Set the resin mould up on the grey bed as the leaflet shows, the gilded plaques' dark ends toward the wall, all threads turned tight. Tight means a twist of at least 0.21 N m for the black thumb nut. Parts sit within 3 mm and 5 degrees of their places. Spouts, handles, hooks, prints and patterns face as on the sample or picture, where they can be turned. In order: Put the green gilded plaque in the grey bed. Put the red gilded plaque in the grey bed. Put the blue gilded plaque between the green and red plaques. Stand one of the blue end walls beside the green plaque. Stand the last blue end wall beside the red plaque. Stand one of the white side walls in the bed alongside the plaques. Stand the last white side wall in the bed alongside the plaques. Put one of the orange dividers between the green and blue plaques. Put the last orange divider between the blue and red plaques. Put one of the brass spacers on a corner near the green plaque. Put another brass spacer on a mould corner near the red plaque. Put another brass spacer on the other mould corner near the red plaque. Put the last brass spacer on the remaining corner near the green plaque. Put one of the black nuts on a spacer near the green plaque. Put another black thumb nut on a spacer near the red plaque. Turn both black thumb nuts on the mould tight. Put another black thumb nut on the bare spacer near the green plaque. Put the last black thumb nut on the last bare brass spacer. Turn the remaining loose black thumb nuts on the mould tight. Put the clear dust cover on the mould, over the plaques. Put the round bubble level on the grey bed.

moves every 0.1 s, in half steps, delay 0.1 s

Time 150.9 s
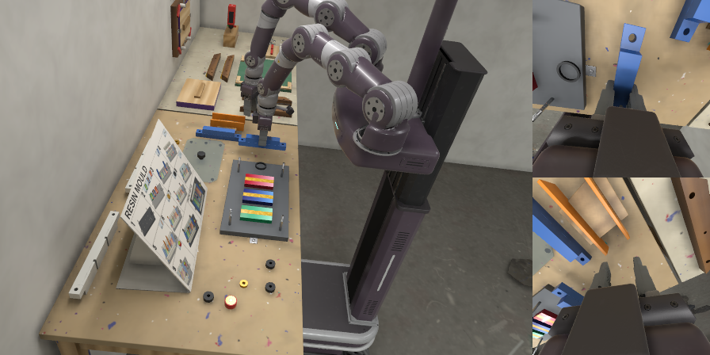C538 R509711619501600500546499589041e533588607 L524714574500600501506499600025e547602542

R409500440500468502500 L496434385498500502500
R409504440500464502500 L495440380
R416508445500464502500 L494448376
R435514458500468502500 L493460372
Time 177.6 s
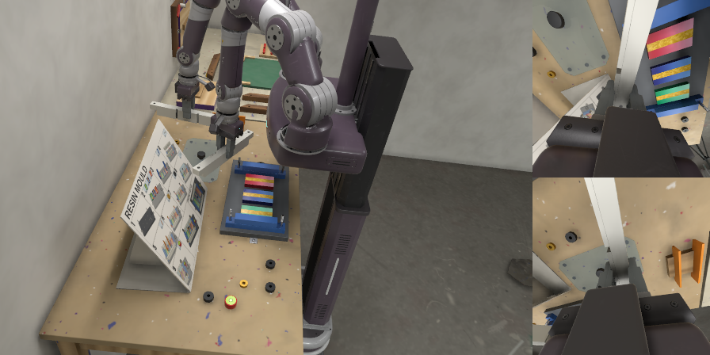C538 R453699584500600499523501597025e481576578 L492695523500600499584500445025e500569515

hold
L502496498
B499500501
B495499508
B486497521
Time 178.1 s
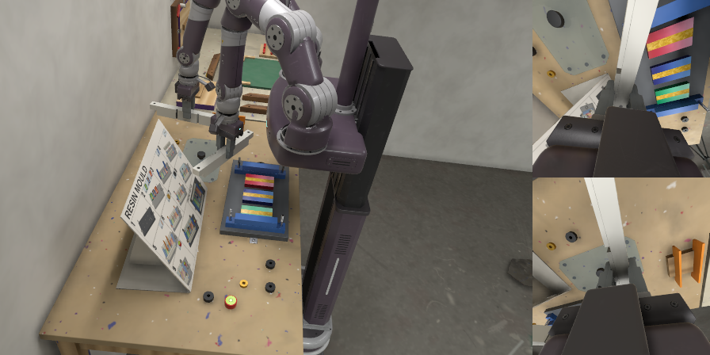C538 R453699584500600499523501597025e481576578 L492695522500600499584500445025e500569514

B476495535
R509492498 B467494548
B460492559
B455490567
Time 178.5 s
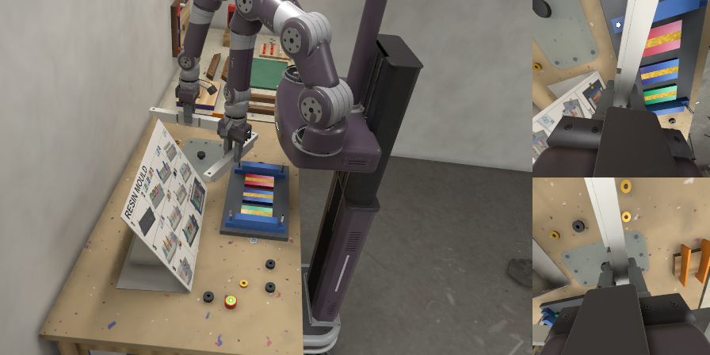C538 R456699575500600499513501599025e485576572 L500695517500600499589500454025e510569510

B453489570
B452489571
B454490569
B458491563
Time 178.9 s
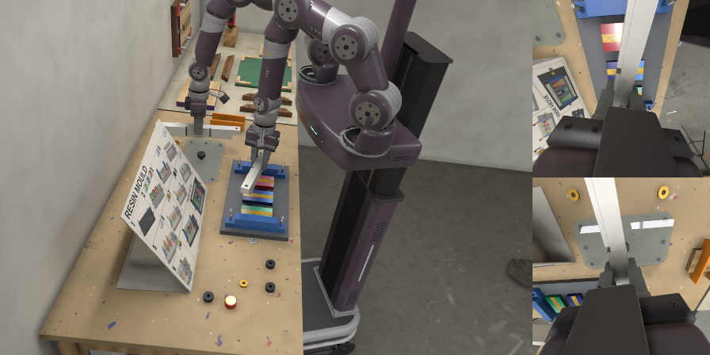C538 R467699556500600499492501600025e495576559 L523695509500600499596500473025e532569504

B464492554
B471494543
B481496529
B491498514
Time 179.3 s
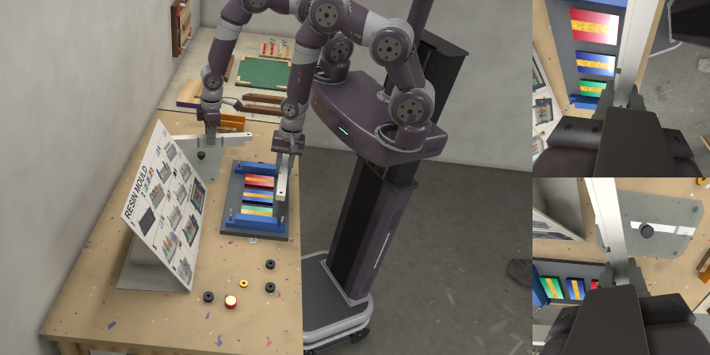C538 R478699544500600499475501597025e504577551 L541695507500600499599500490025e551569503

hold
hold
hold
hold
